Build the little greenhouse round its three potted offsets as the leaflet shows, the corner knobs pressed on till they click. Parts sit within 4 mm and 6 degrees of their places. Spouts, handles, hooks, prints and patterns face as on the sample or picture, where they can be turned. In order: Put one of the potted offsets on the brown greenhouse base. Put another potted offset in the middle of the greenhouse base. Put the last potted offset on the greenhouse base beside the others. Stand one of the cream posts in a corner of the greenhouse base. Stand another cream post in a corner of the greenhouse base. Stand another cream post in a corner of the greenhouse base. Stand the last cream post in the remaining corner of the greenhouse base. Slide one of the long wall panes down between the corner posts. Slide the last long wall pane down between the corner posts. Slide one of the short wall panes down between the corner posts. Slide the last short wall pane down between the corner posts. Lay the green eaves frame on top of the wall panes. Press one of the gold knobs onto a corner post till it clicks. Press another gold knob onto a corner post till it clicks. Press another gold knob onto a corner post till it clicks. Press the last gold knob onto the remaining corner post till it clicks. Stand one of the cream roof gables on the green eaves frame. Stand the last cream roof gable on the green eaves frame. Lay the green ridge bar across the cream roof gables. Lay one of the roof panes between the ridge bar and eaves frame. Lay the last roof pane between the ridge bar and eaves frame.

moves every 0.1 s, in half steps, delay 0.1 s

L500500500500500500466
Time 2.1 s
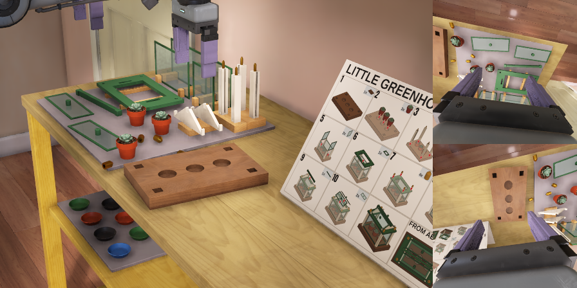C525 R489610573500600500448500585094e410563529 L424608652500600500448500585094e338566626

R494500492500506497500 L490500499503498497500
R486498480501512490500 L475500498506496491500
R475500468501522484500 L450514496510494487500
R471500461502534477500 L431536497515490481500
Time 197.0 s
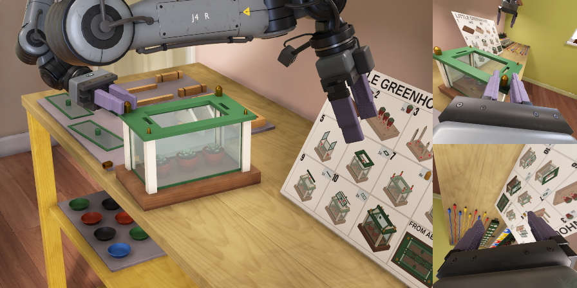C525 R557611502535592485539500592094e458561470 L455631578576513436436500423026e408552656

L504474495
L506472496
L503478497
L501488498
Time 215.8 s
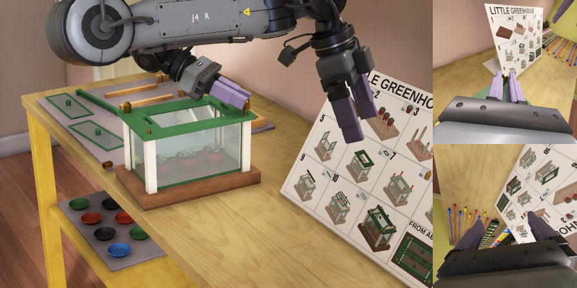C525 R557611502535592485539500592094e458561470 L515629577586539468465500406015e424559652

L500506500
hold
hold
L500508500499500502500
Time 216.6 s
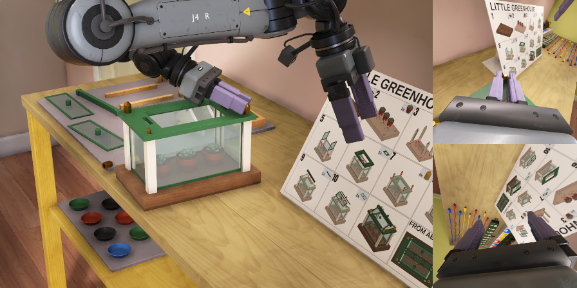C525 R557611502535592485539500592094e458561470 L515631576587538468465499406015e424559651

hold
L497504501
L497502501501500503512
hold
L500502500500500500500
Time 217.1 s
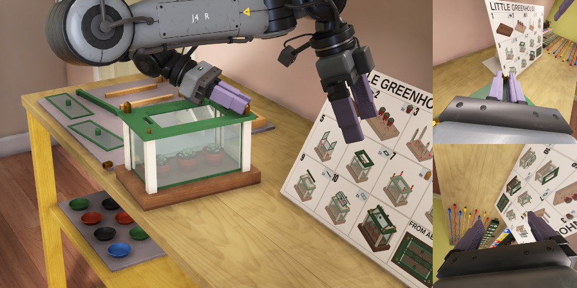C525 R557611502535592485539500592094e458562470 L515631576586539468465499406015e424559651

hold
hold
hold
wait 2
L505488498
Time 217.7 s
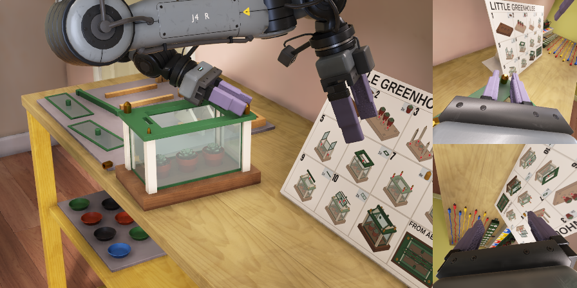C525 R557611502535592485539500592094e458561470 L515631576586538468465499406027e424559651

L511478496
L513476495
L511480496
L507488499
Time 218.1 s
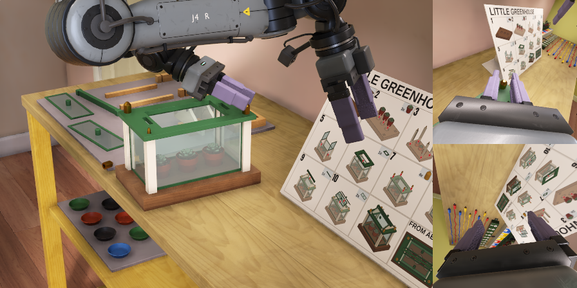C525 R557611502535592485539500592094e458561470 L517628576586539468465499406027e425559652

hold
hold
L500502500500500500474
hold
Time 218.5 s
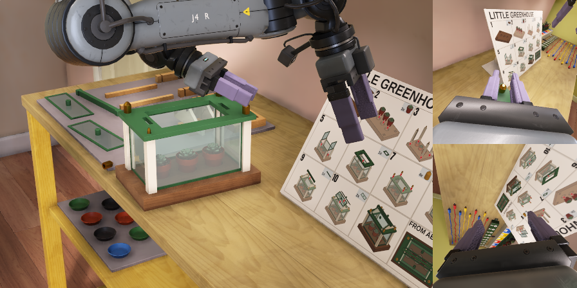C525 R557611502535592485539500592094e458561470 L517626576586539468465499406027e425559652

hold
hold
hold
hold
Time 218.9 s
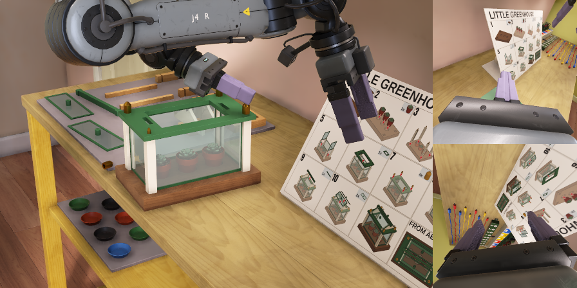C525 R557611502535592485539500592094e458561470 L517626576586539468465499406000e425559652

hold
L498504499
L497510501501500503500
L497514503
L494520504503500503500
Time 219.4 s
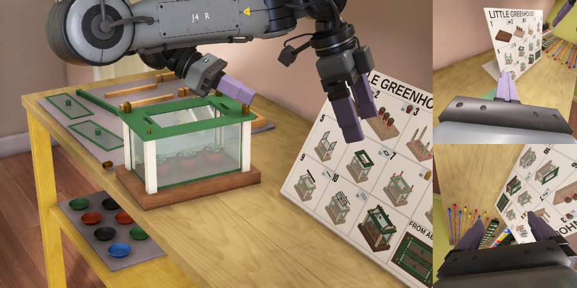C525 R557611502535592485539500592094e458561470 L518627575586539468465499406000e425559652

L492524503502500505500
L490526502
L489526504504500506500
L488526503
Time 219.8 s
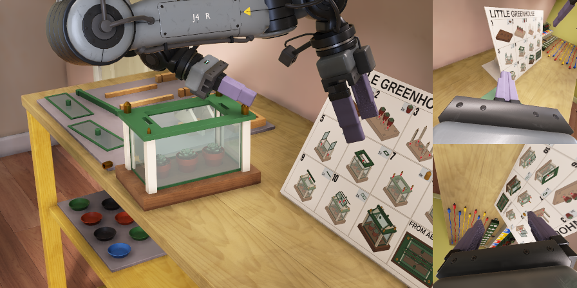C525 R558611502536592485539500592094e458561470 L518627576587538468466499406000e425559651

hold
hold
L490516502
L493506501503500503500
L496498500500500500500
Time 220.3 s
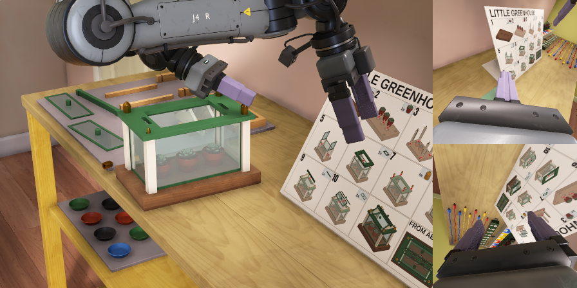C525 R557611502535592485539500592094e458562470 L518627575586539468466499406000e425559651

L498492499
hold
hold
hold
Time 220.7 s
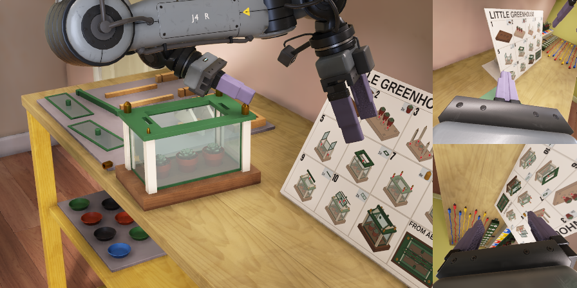C525 R557611502535592485539500592094e458562470 L517626575587539468466499406000e425559652

L500476500497502501500
L497448501491504500524
L487422505480506504500
L474404510473508507500
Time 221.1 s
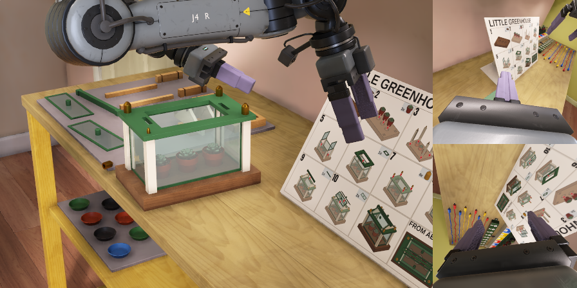C525 R557611502535592485539500592094e458561470 L517618576586538465464494407000e424557656

L458404521469506510500
L440416530466502511500
L422436537466496513500
L406458543466492518500
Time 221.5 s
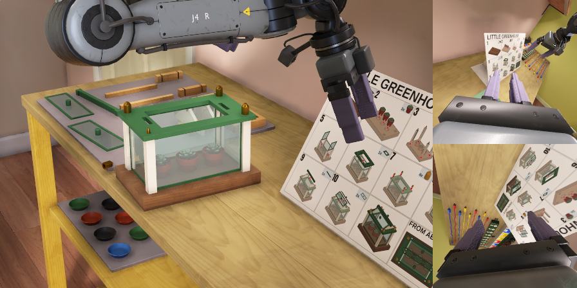C525 R557611502535592485539500592094e458562470 L506598581581535453463469412024e419545672

L396488546469486521500
L392518546472478525500
L391544539477474531500
L396564532483472538500
